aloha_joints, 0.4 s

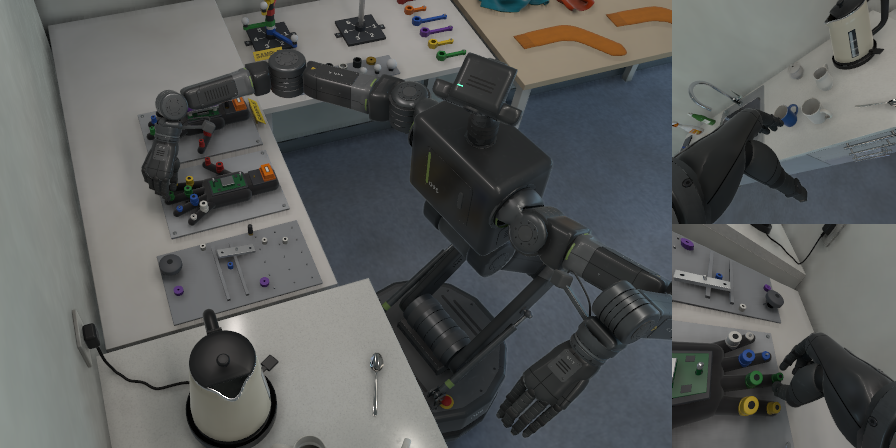R joints 88 61 -82 56 118 -64 -55, 584 -464 904, 4 3 -100, 75 66 5, 10, tips 15 29 124, 15 65 126, 6 44 74, -10 40 66, -22 40 59. L joints 33 105 12 95 105 -91 7, 352 503 1199, 0 0 -100, -100 0 0, 96, tips 15 12 123, 21 -106 124, 4 -106 125, -13 -107 122, -28 -104 102. Torso joints 241. Base. Camera 914 705 2250, -37 -50 -78, -83 55 4
[0.571, 1.835, 0.201, 1.651, 1.834, -1.582, 0.131, 1.00, 0.015, 0.012, 0.123, 0.021, -0.106, 0.124, 0.004, -0.106, 0.125, -0.013, -0.107, 0.122, -0.028, -0.104, 0.102, 1.531, 1.069, -1.431, 0.971, 2.059, -1.111, -0.962, 0.11, 0.015, 0.029, 0.124, 0.015, 0.065, 0.126, 0.006, 0.044, 0.074, -0.010, 0.040, 0.066, -0.022, 0.040, 0.059, 0.241, 0.000, 0.000, 0.000]

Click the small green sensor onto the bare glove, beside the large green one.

[0.572, 1.834, 0.201, 1.652, 1.834, -1.582, 0.131, 1.00, 0.015, 0.012, 0.123, 0.021, -0.106, 0.124, 0.004, -0.106, 0.125, -0.013, -0.107, 0.122, -0.028, -0.104, 0.102, 1.544, 1.069, -1.472, 0.971, 2.087, -1.091, -0.974, 0.10, 0.015, 0.029, 0.124, 0.015, 0.065, 0.125, 0.006, 0.044, 0.074, -0.010, 0.040, 0.066, -0.021, 0.040, 0.058, 0.241, 0.000, 0.000, 0.000]
